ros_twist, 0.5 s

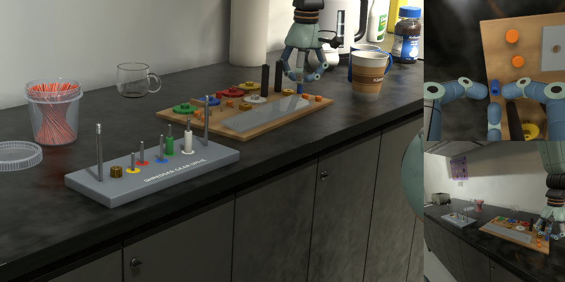R 501 -169 38, 1 0 -100, 43 90 0, 21, tips 0 -18 132, 16 9 132, -16 9 132. Base. Camera -505 1048 447, 69 -64 -34, -67 -74 3

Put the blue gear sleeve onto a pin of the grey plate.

twist: {linear: {x: 0.001, y: 0.002, z: -0.029}, angular: {x: 0.00, y: 0.00, z: 0.00}}
gripper: {position: 0.020}
thumb: {thumb_x: 0.000, thumb_y: 0.000, thumb_z: 0.000}
index: {index_x: 0.000, index_y: 0.000, index_z: 0.000}
middle: {middle_x: 0.000, middle_y: 0.000, middle_z: 0.000}
cmd_vel: {linear: {x: 0.000, y: 0.000}, angular: {z: 0.000}}
